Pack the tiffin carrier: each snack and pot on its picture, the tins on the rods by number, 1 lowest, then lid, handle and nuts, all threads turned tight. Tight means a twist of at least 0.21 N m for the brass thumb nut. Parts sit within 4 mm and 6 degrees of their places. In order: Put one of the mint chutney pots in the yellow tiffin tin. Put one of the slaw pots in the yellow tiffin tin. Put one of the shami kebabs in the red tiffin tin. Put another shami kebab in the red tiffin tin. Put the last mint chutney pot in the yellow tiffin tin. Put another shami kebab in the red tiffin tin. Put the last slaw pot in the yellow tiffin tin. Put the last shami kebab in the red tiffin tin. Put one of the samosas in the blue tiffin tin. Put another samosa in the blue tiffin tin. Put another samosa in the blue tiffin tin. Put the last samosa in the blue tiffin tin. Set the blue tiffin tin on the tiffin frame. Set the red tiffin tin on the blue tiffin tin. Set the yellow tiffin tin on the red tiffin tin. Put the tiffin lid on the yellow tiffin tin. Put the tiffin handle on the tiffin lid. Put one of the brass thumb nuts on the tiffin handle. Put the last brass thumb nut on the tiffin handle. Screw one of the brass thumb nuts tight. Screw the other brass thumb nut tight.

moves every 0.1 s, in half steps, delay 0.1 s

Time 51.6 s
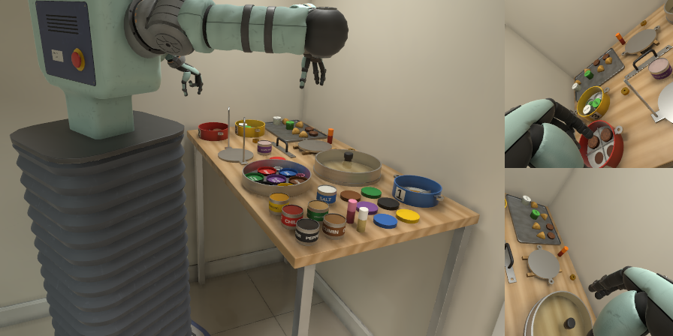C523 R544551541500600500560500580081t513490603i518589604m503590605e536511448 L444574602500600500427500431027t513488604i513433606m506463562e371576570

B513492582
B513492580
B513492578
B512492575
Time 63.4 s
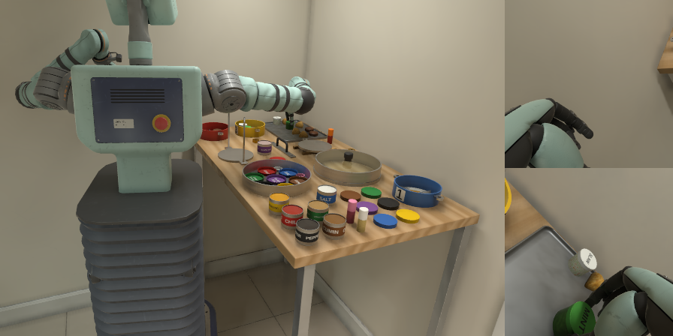C523 R545618671509600502478500598021t513516604i513562605m505537560e543572574 L373574607500600500497500400027t513488604i513433606m506463562e313574571

R460442489500480500500
R446432488500472500500
R439428485500468500500m500500498
R437440484499468502500
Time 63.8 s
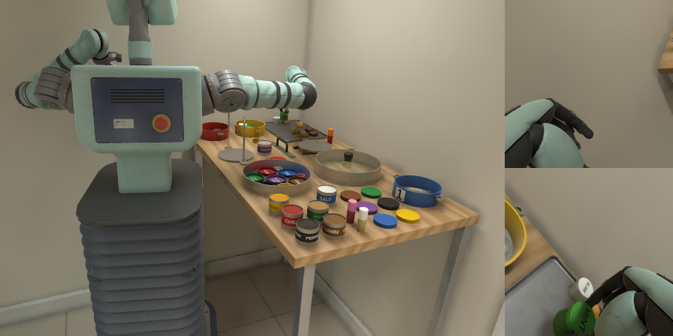C523 R536606669509600504462500593021t513516604i512562605m505537558e545568573 L373574607500600500497500400027t513488604i513433606m506463562e313574571

R439464485499468502500
R439482485499466502500
R437492484499466502500
R435502483502466501500
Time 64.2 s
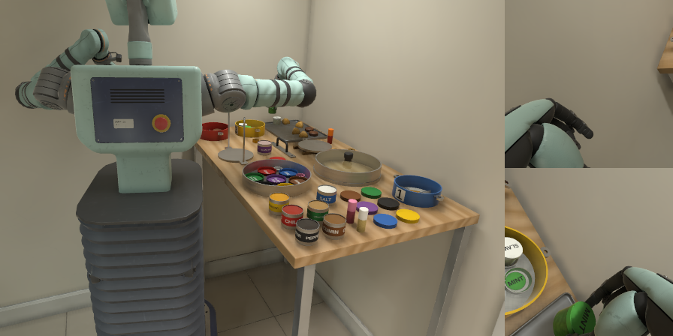C523 R522599666507600505440500580021t513516604i512562605m505537556e544566575 L373574607500600500497500400027t513488604i513433606m506463562e313574571

R435510483502466501500
R439516485499468502500
R443518485499470502500
R454518487500476500500
